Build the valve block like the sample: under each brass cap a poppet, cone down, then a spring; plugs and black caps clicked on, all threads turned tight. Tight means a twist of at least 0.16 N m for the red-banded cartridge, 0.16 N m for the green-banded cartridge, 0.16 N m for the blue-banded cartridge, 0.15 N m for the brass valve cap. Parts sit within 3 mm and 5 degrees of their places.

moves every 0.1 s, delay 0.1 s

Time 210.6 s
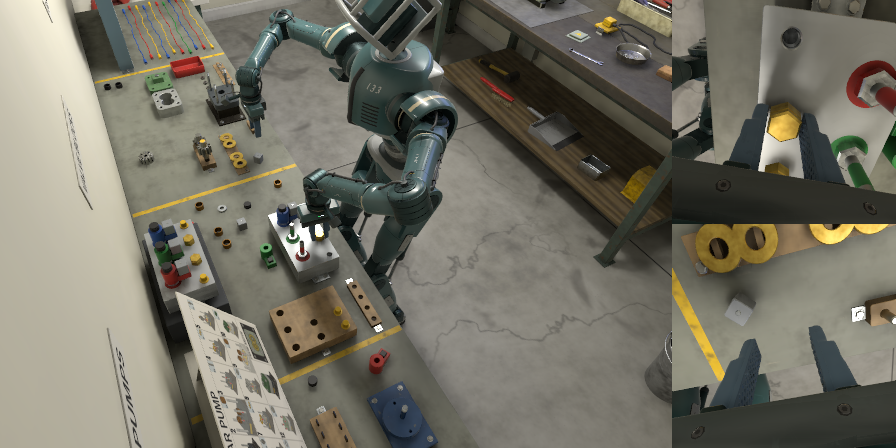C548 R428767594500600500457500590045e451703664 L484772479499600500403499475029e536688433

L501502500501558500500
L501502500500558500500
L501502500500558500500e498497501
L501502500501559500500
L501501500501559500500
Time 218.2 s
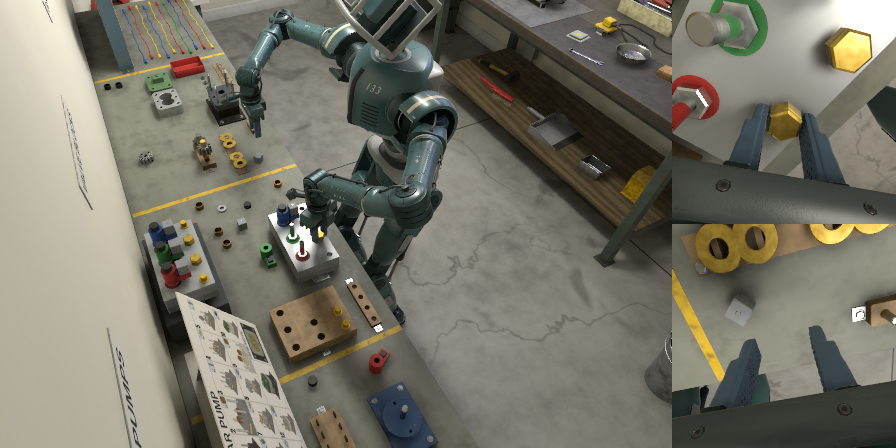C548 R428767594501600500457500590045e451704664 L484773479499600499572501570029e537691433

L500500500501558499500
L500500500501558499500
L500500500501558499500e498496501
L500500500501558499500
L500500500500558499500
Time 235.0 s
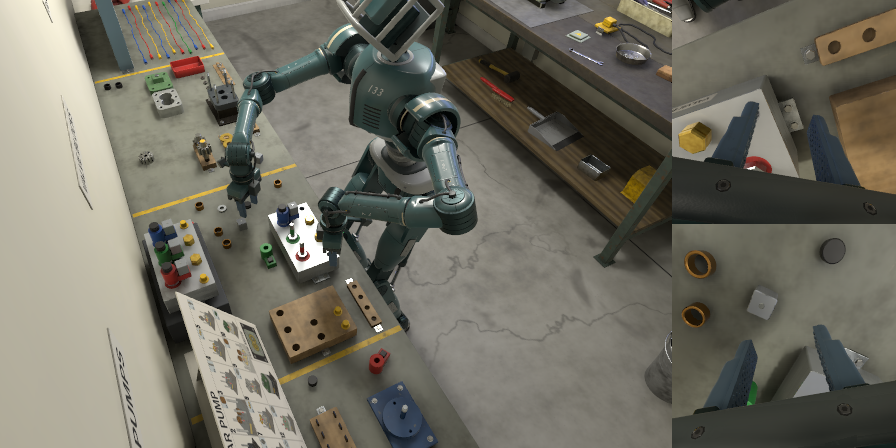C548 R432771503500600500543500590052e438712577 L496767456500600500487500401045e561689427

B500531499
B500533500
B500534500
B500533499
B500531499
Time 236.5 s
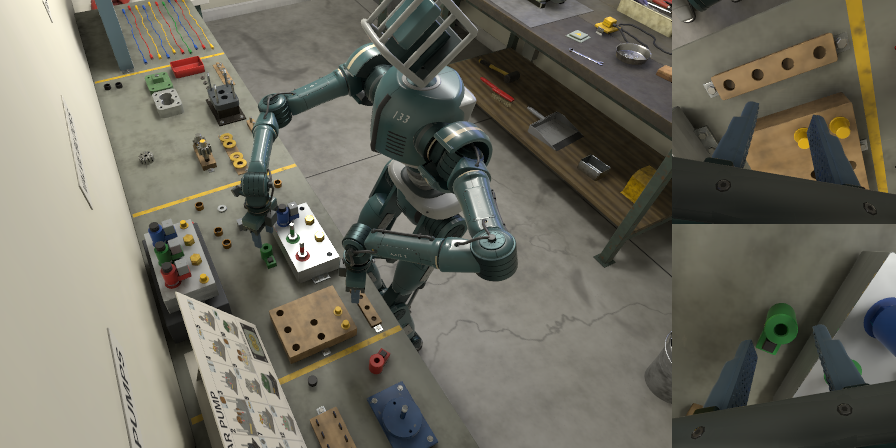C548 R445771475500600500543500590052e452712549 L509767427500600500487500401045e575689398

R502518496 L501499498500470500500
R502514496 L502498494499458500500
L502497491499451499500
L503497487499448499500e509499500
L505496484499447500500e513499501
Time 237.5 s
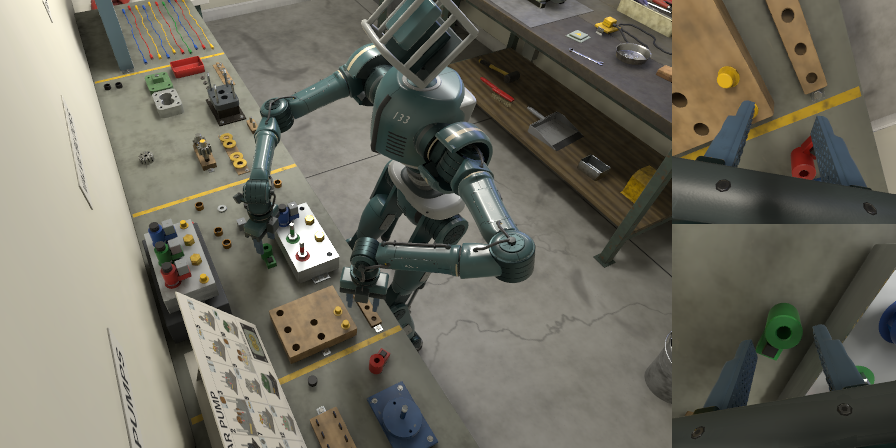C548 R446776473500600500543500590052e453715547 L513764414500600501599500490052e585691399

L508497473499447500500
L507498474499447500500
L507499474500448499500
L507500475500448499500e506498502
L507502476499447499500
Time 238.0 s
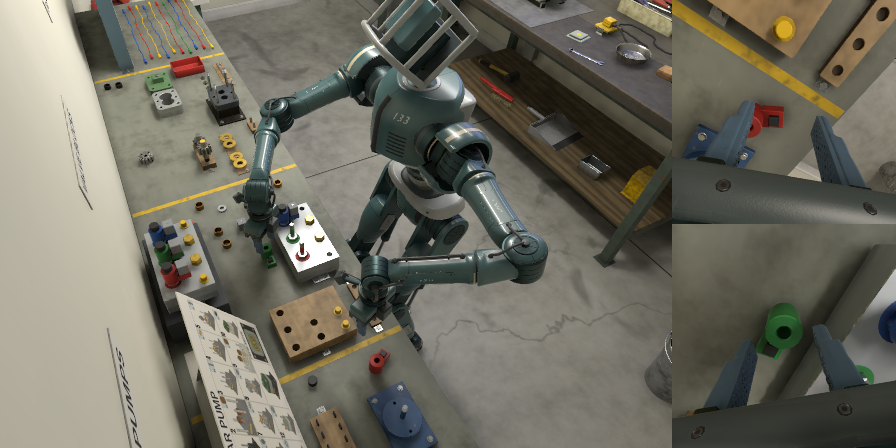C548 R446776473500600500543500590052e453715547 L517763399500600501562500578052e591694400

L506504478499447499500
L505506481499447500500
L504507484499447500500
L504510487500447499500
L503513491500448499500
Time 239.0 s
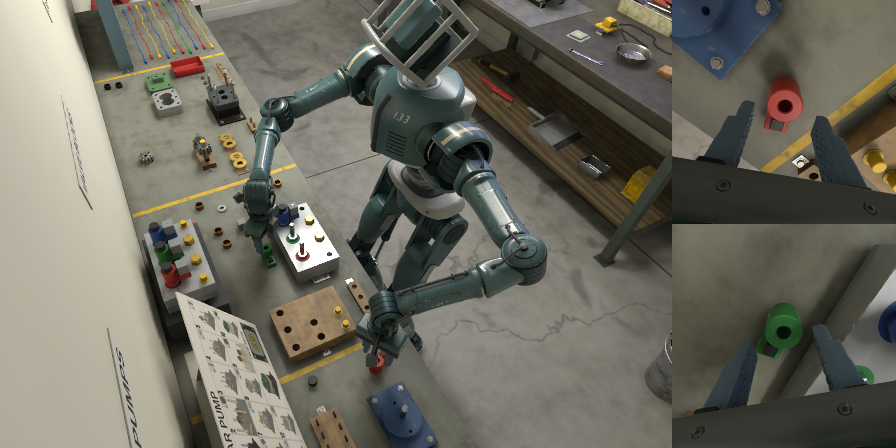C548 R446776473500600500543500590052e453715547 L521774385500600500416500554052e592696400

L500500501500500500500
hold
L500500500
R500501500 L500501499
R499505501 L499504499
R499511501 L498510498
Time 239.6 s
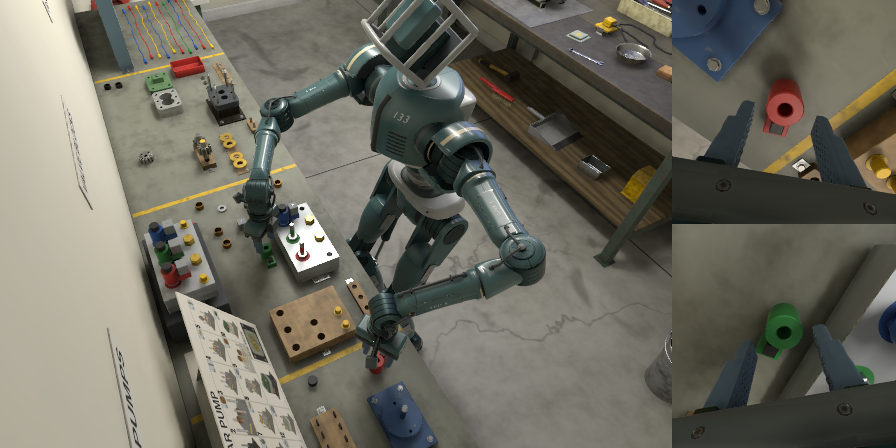C548 R446776473500600500543500590052e453715547 L521775385500600500416500554052e591696400

R499518501 L499517498
R500522500 L500521499
R500515500 L500515500
hold
hold
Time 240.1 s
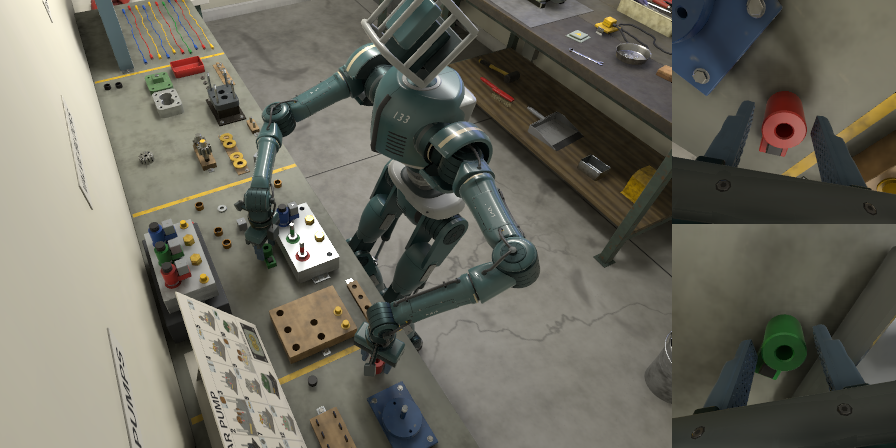C548 R446784474500600500543500590052e455719547 L521783384500600500416500554052e588697399

hold
R500500500500500500460
R500500500500500500460
R500500500500500500460
R500500500500500500460
hold
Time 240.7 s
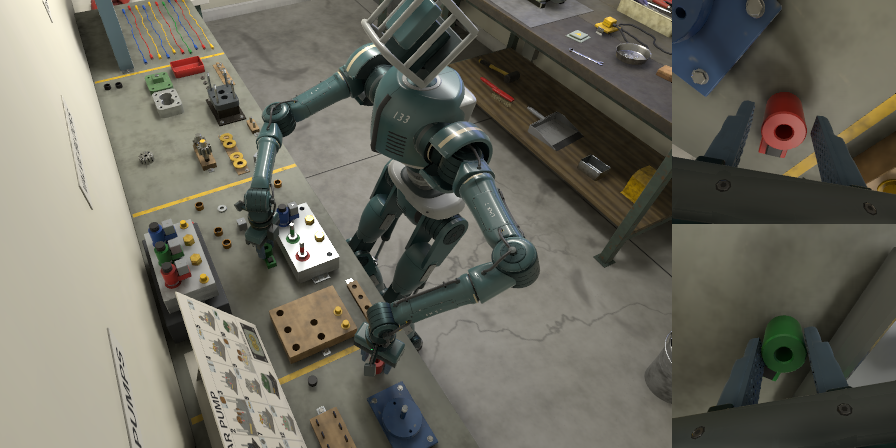C548 R446784474500600500543500590035e455719547 L521783384500600500416500554052e588697399

hold
R500497500
R500484500
R500466499
R501450500
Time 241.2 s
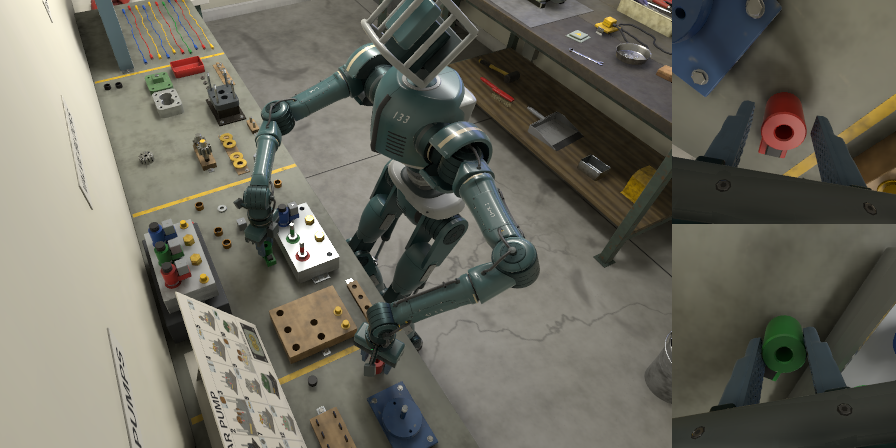C548 R446779474500600500543500590035e454717547 L521783384500600500416500554052e588697399

R501444500500497500500
R505452502500480500500
R511465503500463500500
R518474505500455500500
R524479507500453499500
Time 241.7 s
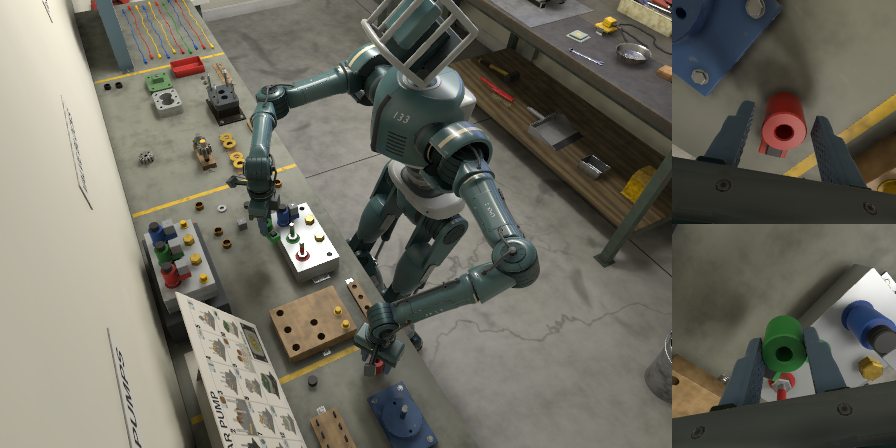C548 R449755475499600500506500600035e451705549 L521783384500600500416500554052e588697399

R528484508501453499500
R529490508501454500500
R526496506500454500500
R520500505500456500500
R512503504501465499500
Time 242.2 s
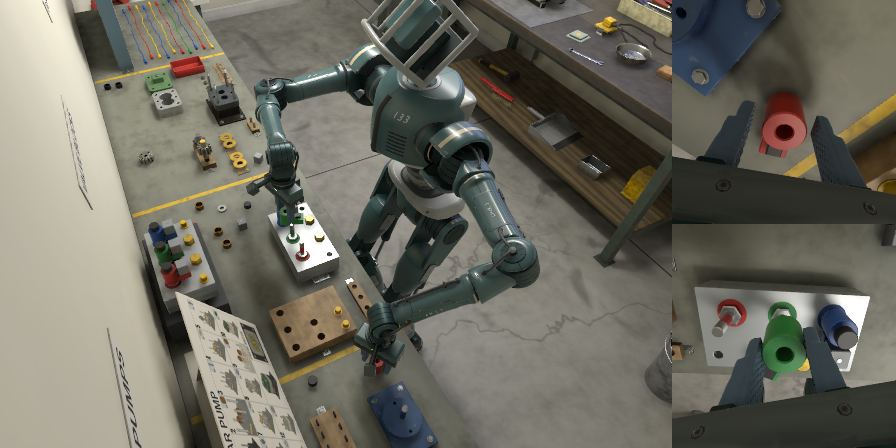C548 R464750479500600500427500568035e449701552 L521783384500600500416500554052e588697399

R505504502501475499500
R502503500500486500500
R501501500
hold
hold
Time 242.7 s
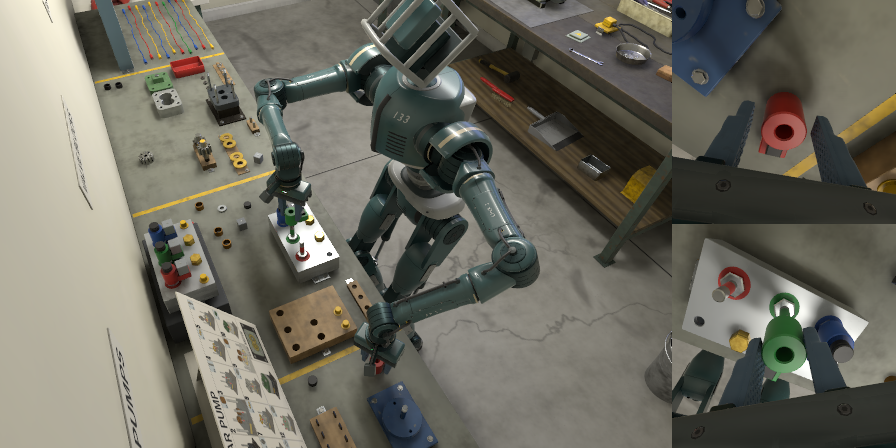C548 R466751479500600500409500541035e449701552 L521783384500600500416500554052e588697399

R499504500500500499500
R498508500500500498500
R499509500
R500509500
R500513500
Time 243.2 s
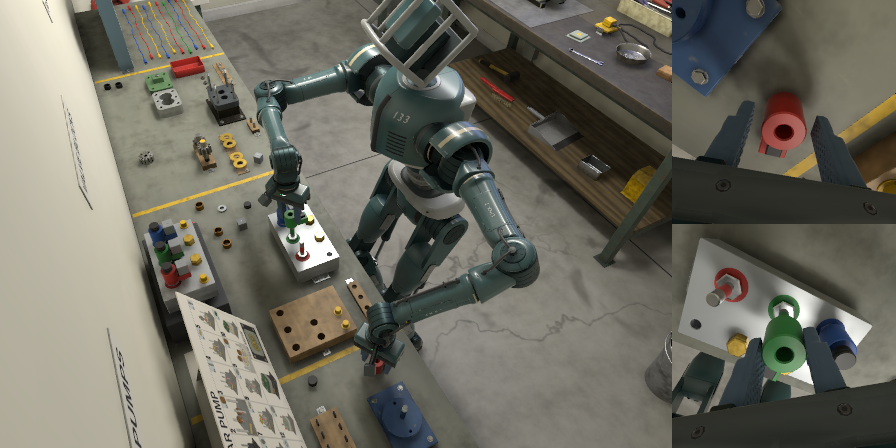C548 R465754479501600500409501542035e449703553 L521783384500600500416500554052e588697399

R500518500
R500520500
R500521500
R500517500
R500512500
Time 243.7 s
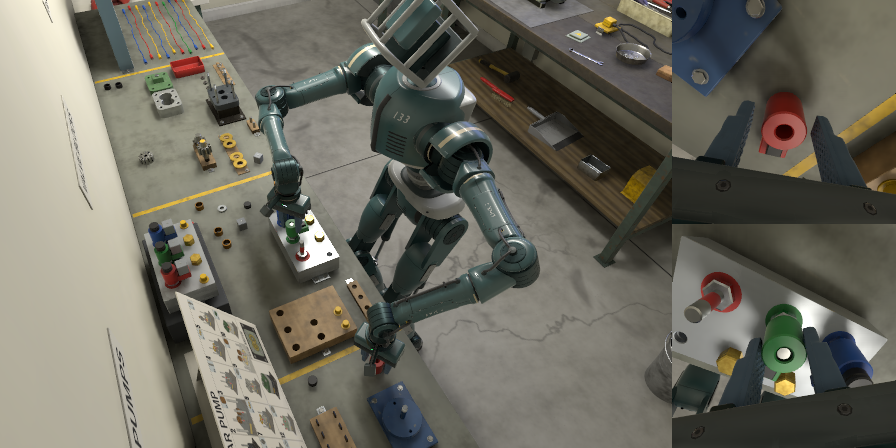C548 R466765479501600500409501542035e450708553 L521783384500600500416500554052e588697399

R500506500
hold
hold
R500500500500500500510 L500500500500500500460
L500500500500500500460
L500500500500500500460
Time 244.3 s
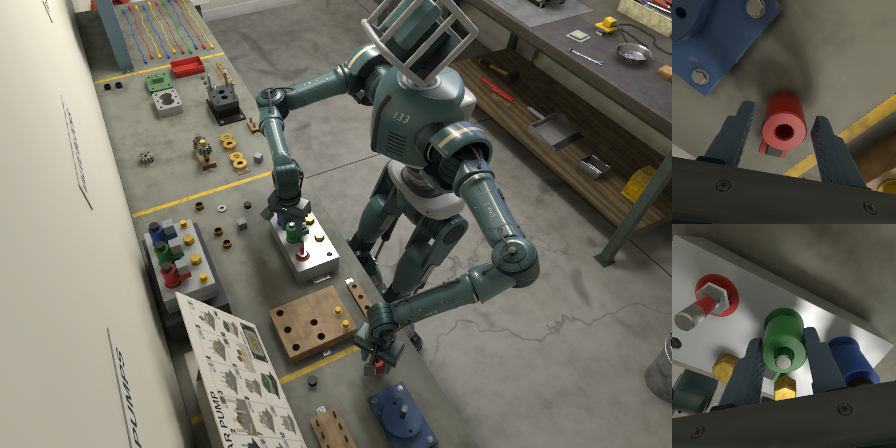C548 R466767479501600500409501542036e450710553 L521783384500600500416500554049e588697399

L500500500500500500460
hold
hold
R500492500 L500491500
R500477500 L500476500
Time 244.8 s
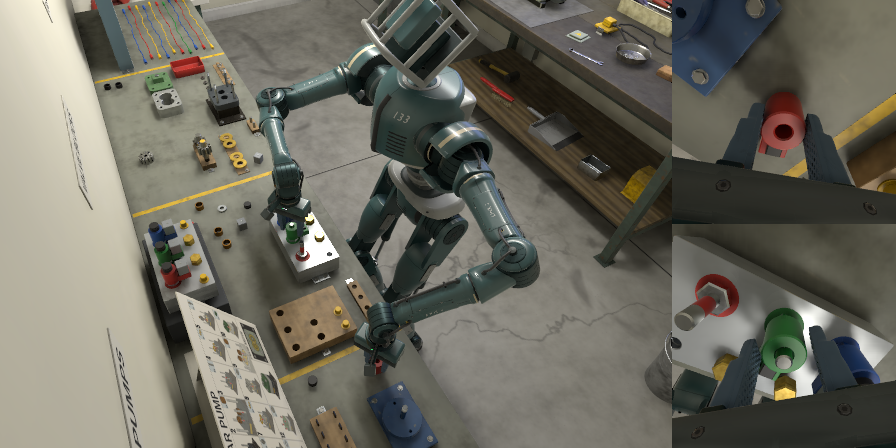C548 R466767479501600500409501542045e450710553 L521783384500600500416500554035e588697399

R494469507500505500500e496489507 L499459500
R482471521500514500500 L499446501
R471481533500519500500 L493447510500503500500
R465493539500517500500 L483460527500509500500
R463503542501514500500 L475473540500512499500e480488496
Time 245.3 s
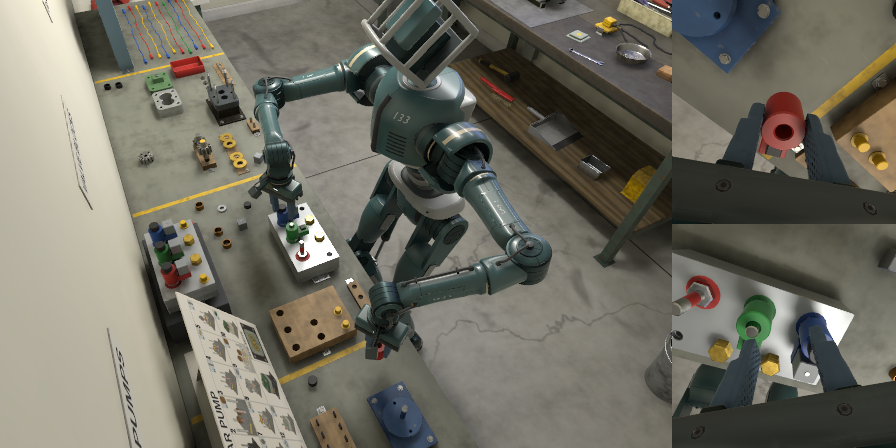C548 R458754487501600500418501557045e447704561 L520761386499600500417500555035e593695400

R463509542501513500500 L471482546500510499500e473486495
R464513541500513500500 L469486549501507500500e467484496
R465517541500512500500 L469488550501506500500
R466522539501512501500 L470489550500506500500
R468528537501513501500 L470491550500506500500
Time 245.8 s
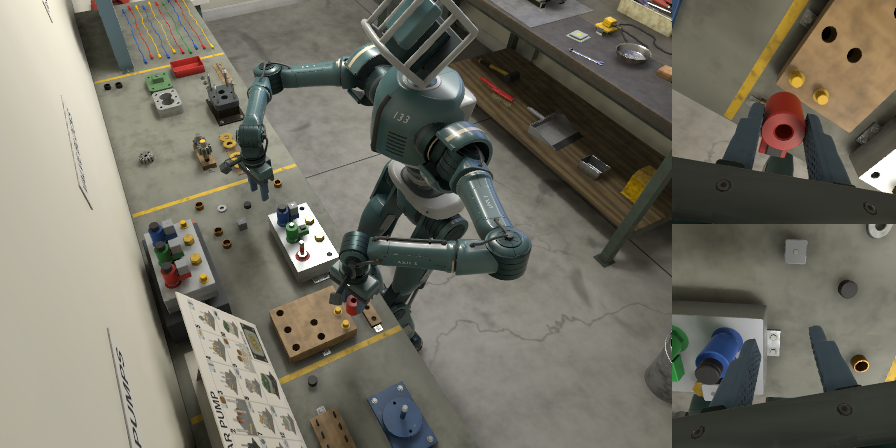C548 R439759510501600500435501576045e446706585 L505751411500600500428500569035e578688398

R473534531500514500500 L469492549500506500500
R479541523500515500500 L469493549501507500500e452486509
R488539514500512501500 L469495550501507501500e452485513
R495529506 L469496550500506501500
R499516501 L469498549500507500500
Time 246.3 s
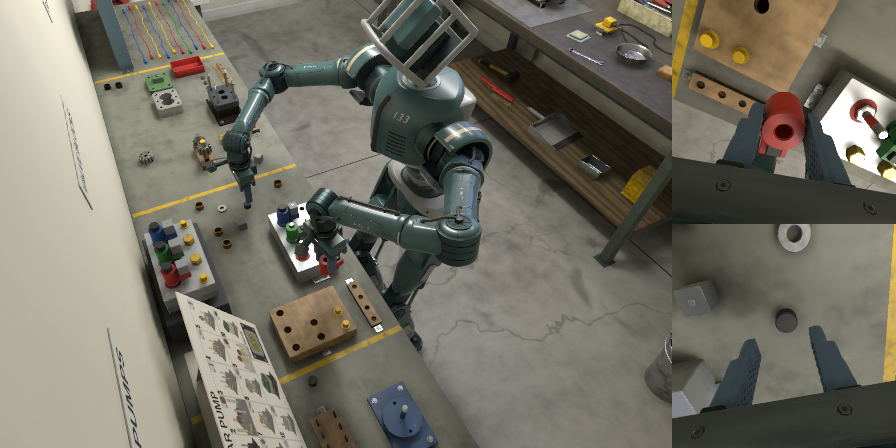C548 R426778525501600500456500590045e448713595 L488747438500600500437500577035e553681402

L470500549500508500500
R500501500 L475504542501509500500e460498523
L482509529501509501500
L489509516500507501500
L496504506
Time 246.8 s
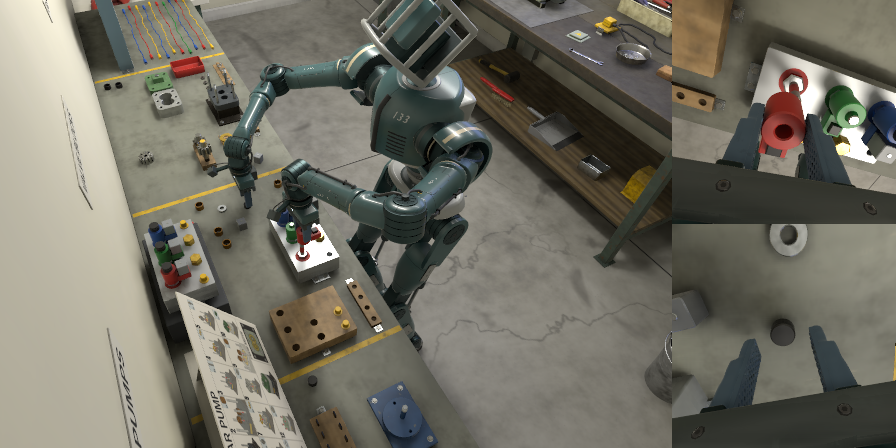C548 R425783525500600500456500590045e449715595 L473749462500600500449500586035e529679413

hold
hold
hold
R500505499500500500495 L500503499500501500500
R500510499 L500507499499502501500
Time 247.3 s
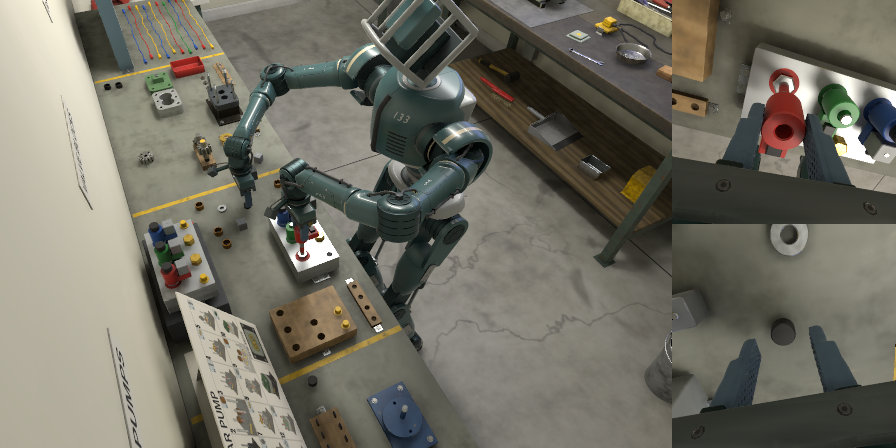C548 R425782525500600500456500590045e449715595 L472750464500600500452500587035e527680415

R500514500 L500509499
R500515500 L500509499
R500510500 L500513500
L500518499
L500521499
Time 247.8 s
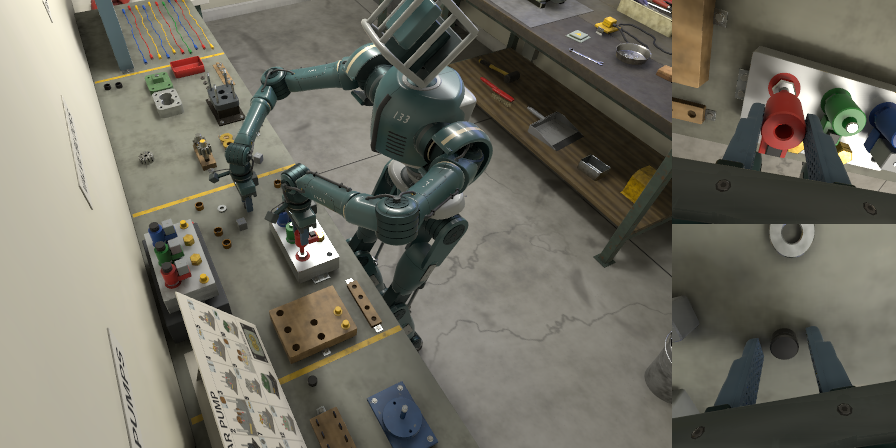C548 R425789525500600500456500590040e449718594 L472755464499600499453500588035e527683414

L500521499
L500518499
L500513499
L500506499
hold
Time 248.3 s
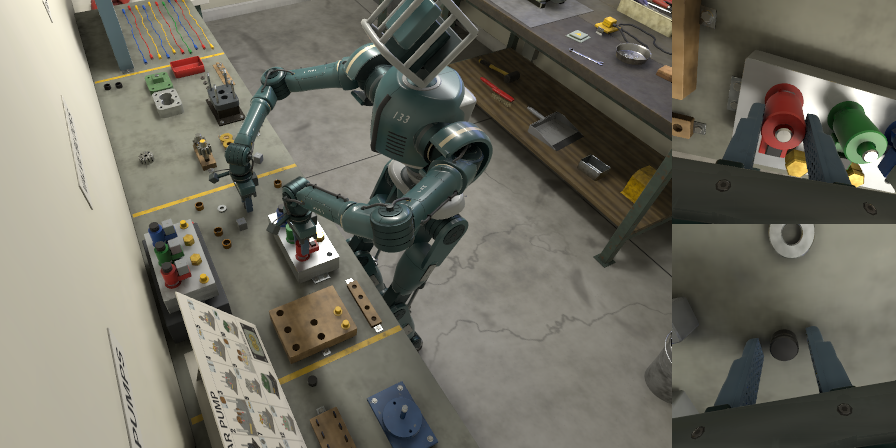C548 R425789525500600500456500590040e449718594 L472765464499600500453500588035e525688414

hold
R500500500500500500460 L500500499500500500510
hold
hold
hold
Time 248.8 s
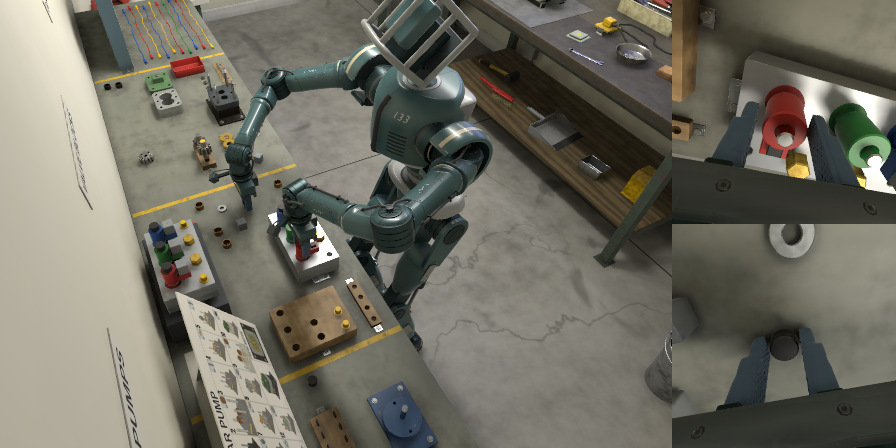C548 R425789525500600500456500590024e449718594 L472766463499600500453500588045e525688414

hold
hold
R500497500 L500497500e499494502
R500484500 L500484500
R500467500 L500473496
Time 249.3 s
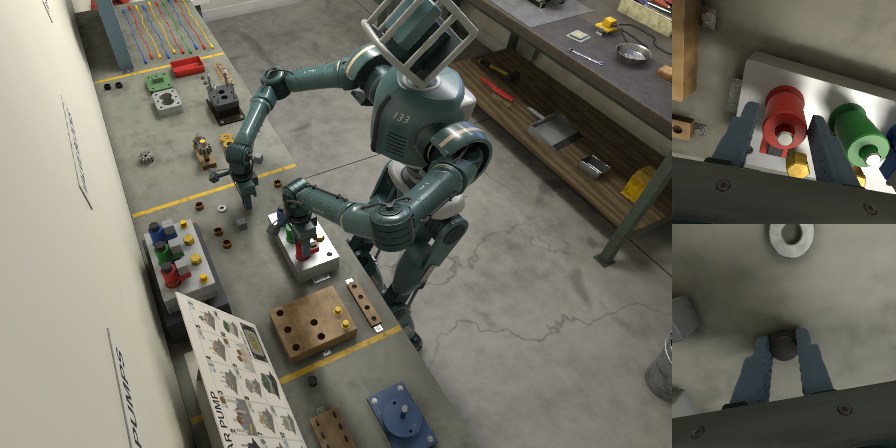C548 R425788525500600500456500590023e449718594 L472765463499600500453500588045e525687415

R501452500 L502476477
R503446497501500499500 L505487455500501499500
R512452485 L507497443
R523464473 L507505440e532503482
R531475465500500500500 L507510439
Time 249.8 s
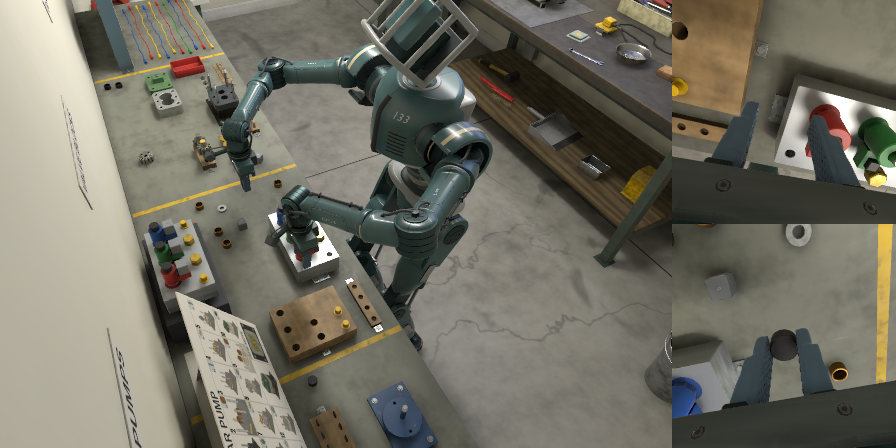C548 R429763521500600500456500590023e447708594 L474757443500600500454500589045e536685408

R534482461 L506510439500501500500
R536486458 L507512440
R536488458 L507514440
R537490458 L506515441500500500500e513508495
R537493458 L506515441e508507497
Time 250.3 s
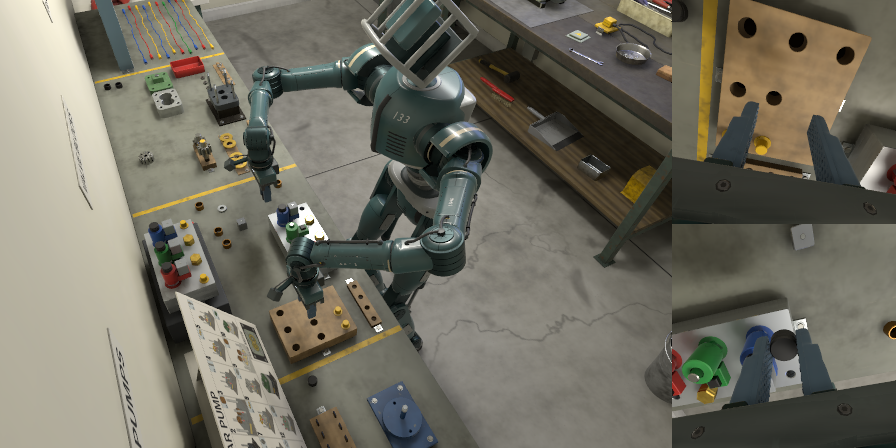C548 R448754499500600501456500590023e445705575 L478763410500600500455500589045e550690401

R537498459 L506517442500501500500e503511498
R534503462 L507520442e498512500
R524509472 L506524447
R513514485 L504527455
R505510494499500499500 L501525474
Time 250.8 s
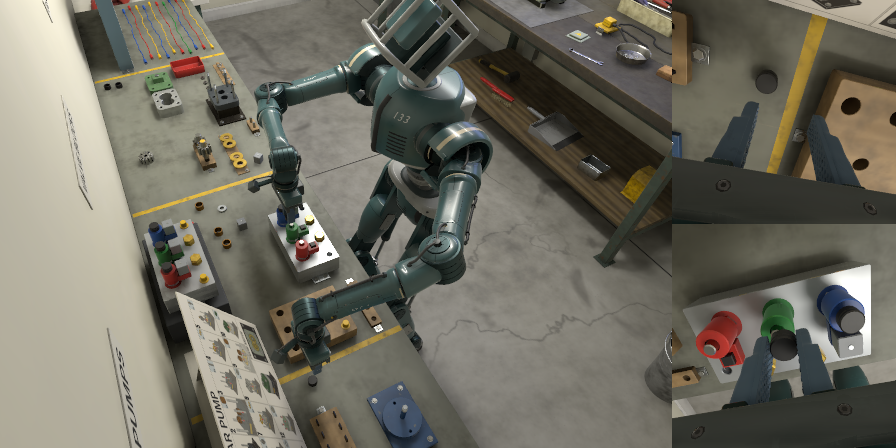C548 R465755480500600501456500590023e449706554 L482775379500600501455499589045e550696401

L500520492
L499511501
hold
L499500501500501500500
hold
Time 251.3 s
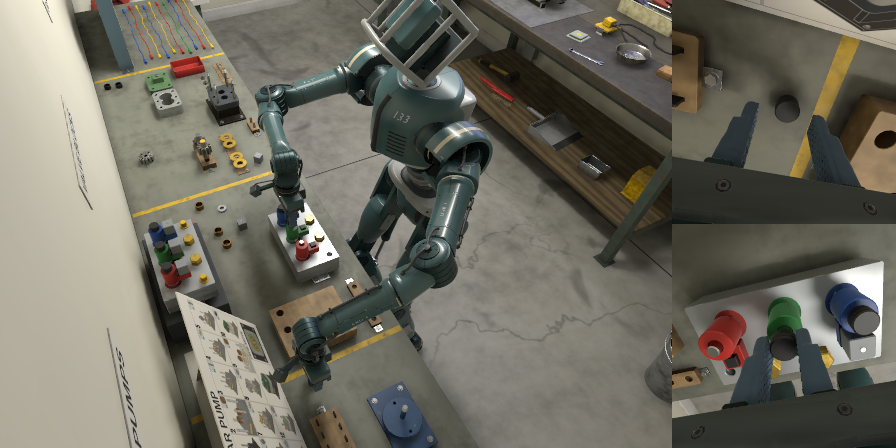C548 R466757479501600500456501590023e450707552 L482782375500600500455500590045e547701402

hold
L500500500
hold
R500501500 L500502500500500500495
R500503500500500501500 L499506501
R500506500 L499511502500500501500
R500507500 L499515501
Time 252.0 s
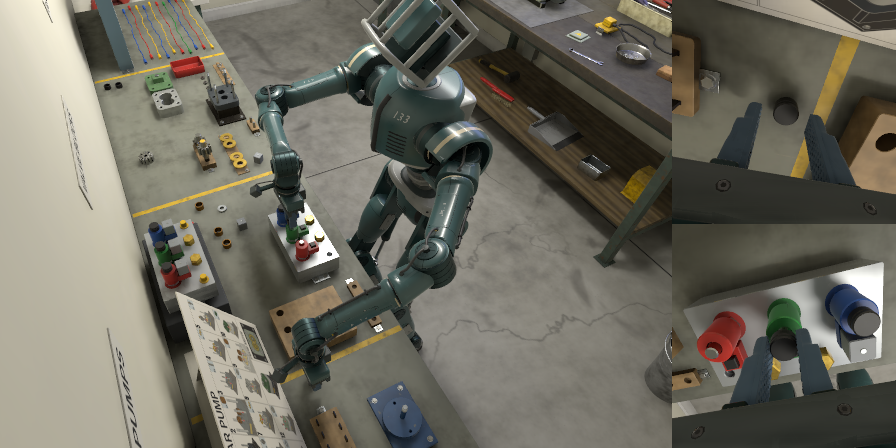C548 R466758479501600500456500590023e450707552 L481784375500600501456500590040e547702402

R500508500 L500513500
R500509500
R500511500
R500511500
R500514500
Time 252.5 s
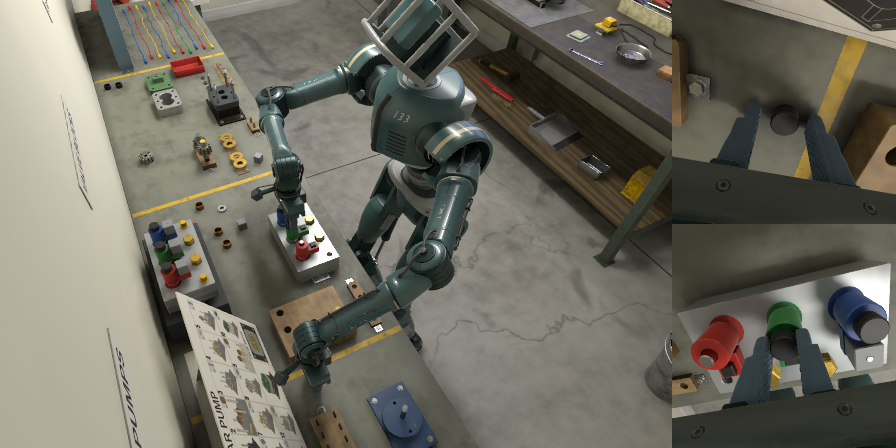C548 R466761479500600500456500590023e450709553 L482787376499600500456499590040e546705403

hold
R500509500500500499500 L499502499
R500501500
R500497500
hold
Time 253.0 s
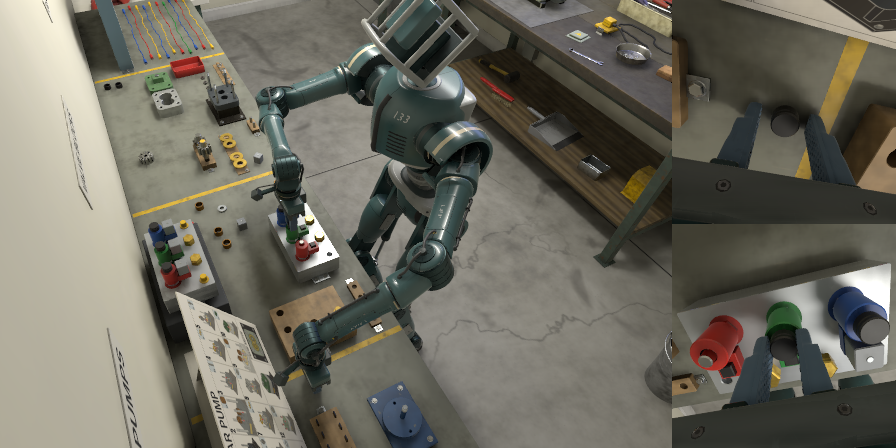C548 R466761480501600500456501590023e450709553 L481788375500600501456499590040e546705403

hold
hold
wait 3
L500500501
hold
hold
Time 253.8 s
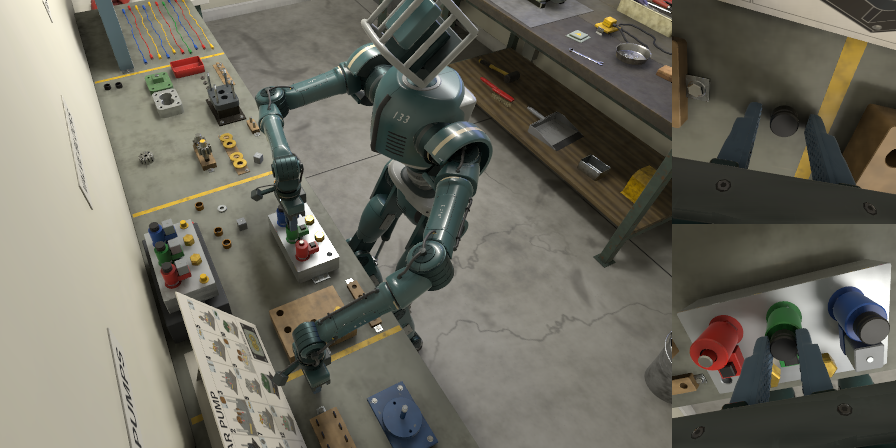C548 R466761480501600500456501590023e450709553 L481788376500600501456499590040e546705403

hold
R500497500500500500519 L500500500499500500460
hold
L500500500500500500500
hold
hold
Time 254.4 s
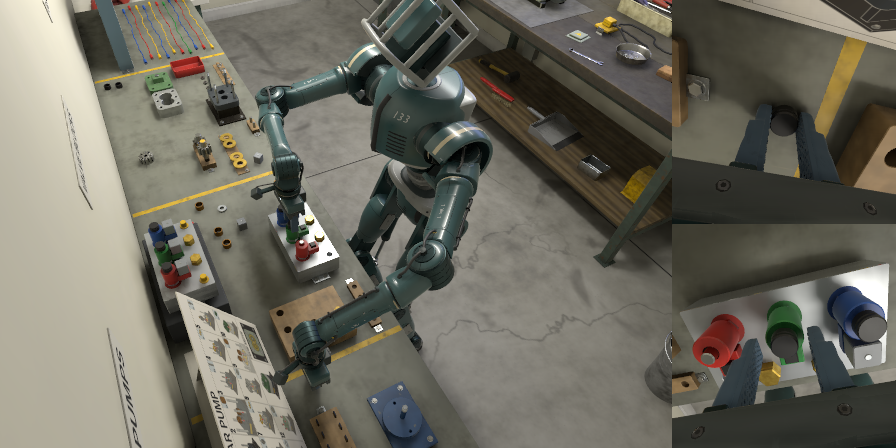C548 R466760479500600499456501590042e450708553 L481788376500600500456500590023e546704403

hold
R500495500 L500492500
R500486500 L500476500
R497480511500505500500 L500459500e508478495
R490482530500514500500 L500447501e508472496
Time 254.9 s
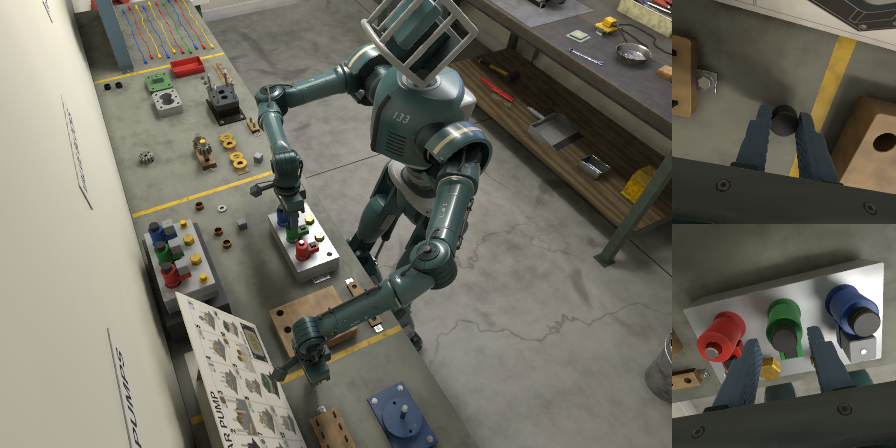C548 R466756480501600500457501590042e450707553 L481781376499600500456500590022e547702402

R483488545500518500500 L499449512
R480494551500515500500 L497461530
R481499553500512500500 L495475545
R481501554501510500500 L494482552
R480502554501509500500 L494486555e500490501
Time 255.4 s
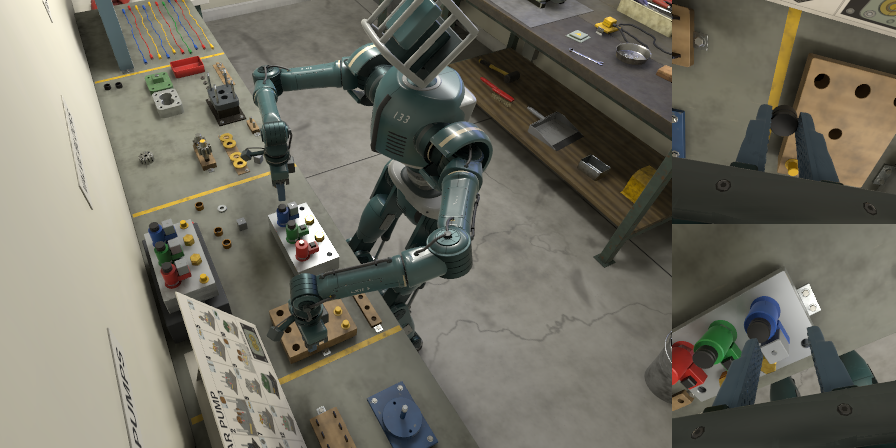C548 R456752505500600499483501598042e445705576 L480759390499600499456500590022e553690400

R480503553500509500500 L494489556e494489503
R481504553500509500500 L494491557e491491504
R481505553501509500500 L494492557500499500500e487493505
R481505553501508500500 L494492557e483491507
R481506553501508500500 L494494557e479492509
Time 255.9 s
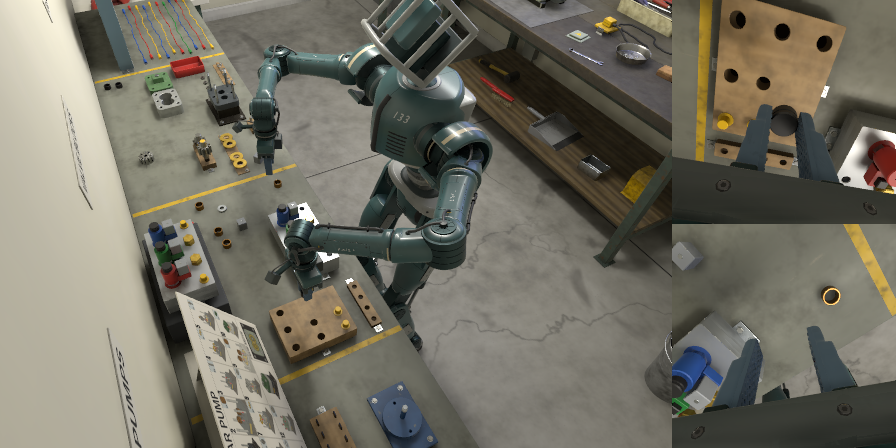C548 R446754535500600500500500600042e451705606 L476754421499600499455500590022e550685402

R481508553500509500500 L494496557e476493511
R481508553500509500500 L494496556e472494514
R481509553501510500500 L494498556500500500500e470493517
R481511552501511500500 L494502555
R481514550500514500500 L495507545
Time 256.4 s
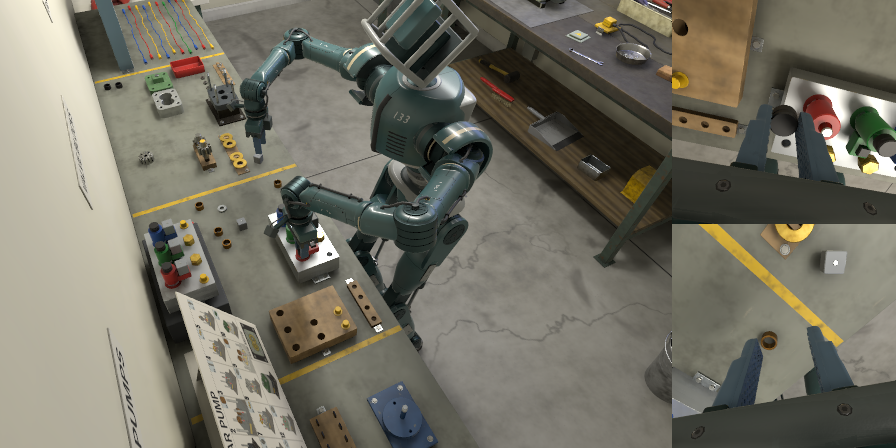C548 R435758564500600500517500598042e465703630 L473752452499600499455501590022e535681409

R483518546500517500500 L497512530500500500500
R488526533501515501500 L499512515
R494534515501508501500 L500507505
R499534503
R500527499
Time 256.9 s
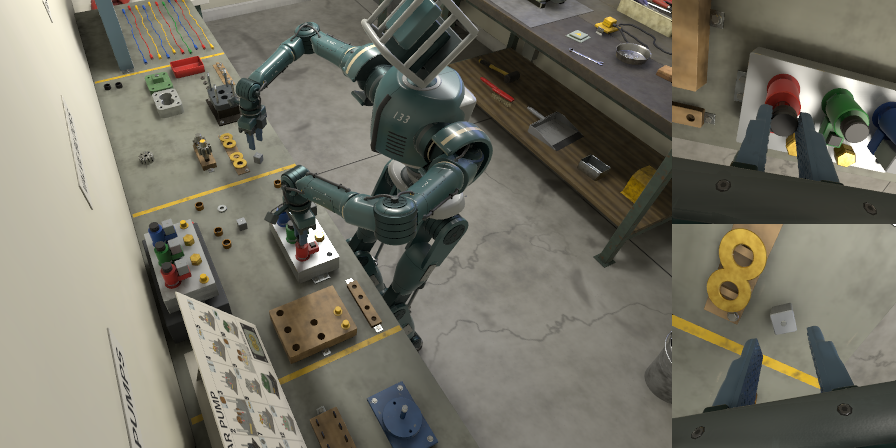C548 R429772581500600500539500592042e474702639 L472756464499600499455501589022e526682415

R500517500
R500507500
hold
R500500499
hold
R500502499
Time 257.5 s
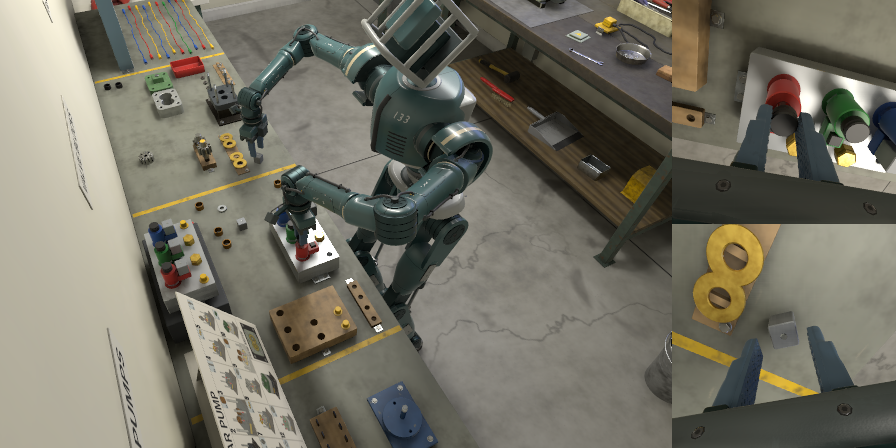C548 R429778581500600500538500592042e473704638 L472756464499600499455500590022e526682415

R501507499500499499500 L500502500
R501514499 L500504500
R501521500 L500506500
R501519501 L500508500
R500510500 L500510500
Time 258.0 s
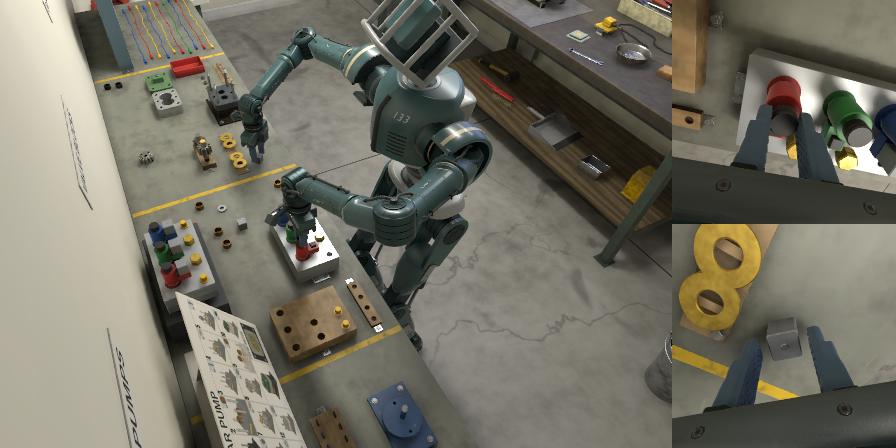C548 R429785581501600501538499593042e472706637 L472758464499600499455501589022e526683415

L500513499
L500517499
L500512500
L500512500
L500508500
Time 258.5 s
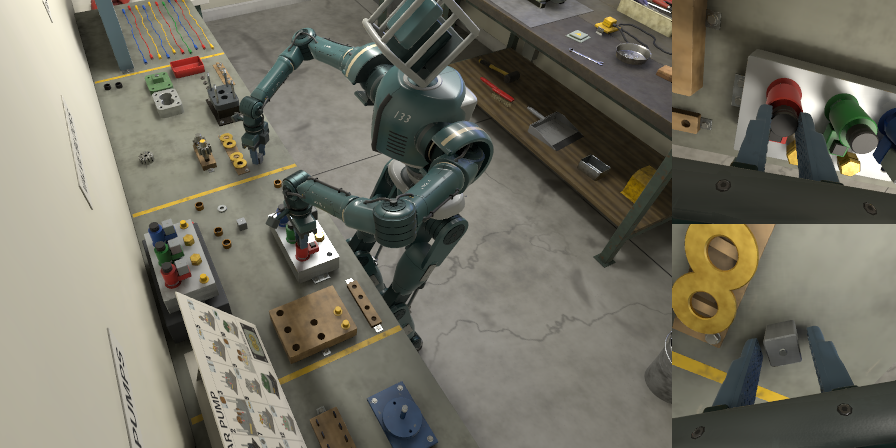C548 R429786581500600500538500593042e472707636 L472760464498600499455500589022e526685415

L500500500
L500497500e501495500
L500496500
hold
hold
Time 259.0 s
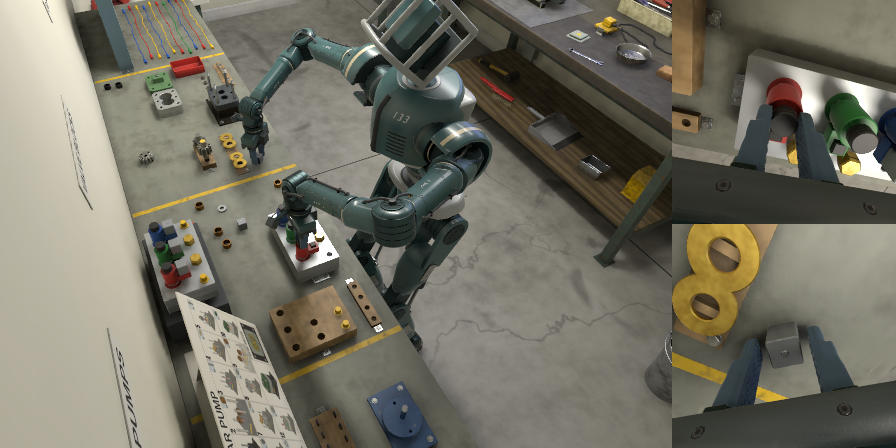C548 R429787580500600500538499593042e472707636 L472760464499600499455500589022e526684415

R500500500499500500460 L500496500500500500510
R500500500499500500460
R500500501500500500464
R500500500
hold
